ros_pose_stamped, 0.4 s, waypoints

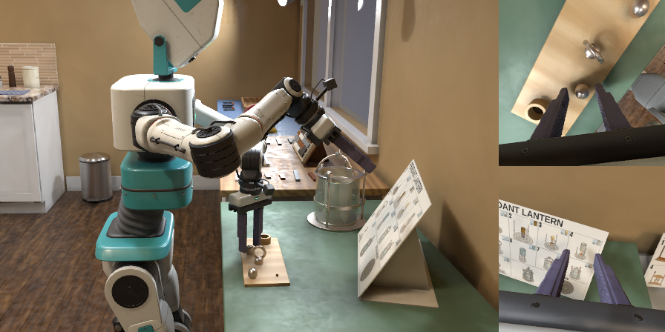R 562 -292 342, 76 -5 -64, -7 -100 0, 42. L 302 -69 37, 0 0 -100, -77 -63 0, 46. Base. Camera 182 -1510 682, 8 96 -27, 100 -8 1
right_pose: {position: {x: 0.5625, y: -0.2918, z: 0.3418}, orientation: {x: 0.906, y: -0.033, z: 0.423, w: 0.015}}
right_gripper: {position: 0.0419}
left_pose: {position: {x: 0.3019, y: -0.0688, z: 0.0371}, orientation: {x: -0.903, y: 0.429, z: 0.003, w: 0.001}}
left_gripper: {position: 0.0460}
base: {forward: 0.0000, left: 0.0000, turn_left: 0.000}

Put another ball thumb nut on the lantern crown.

right_pose: {position: {x: 0.5623, y: -0.2918, z: 0.3421}, orientation: {x: 0.906, y: -0.033, z: 0.423, w: 0.015}}
left_pose: {position: {x: 0.3013, y: -0.0687, z: 0.0286}, orientation: {x: -0.903, y: 0.429, z: 0.002, w: 0.001}}
base: {forward: -0.0001, left: 0.0000, turn_left: 0.000}
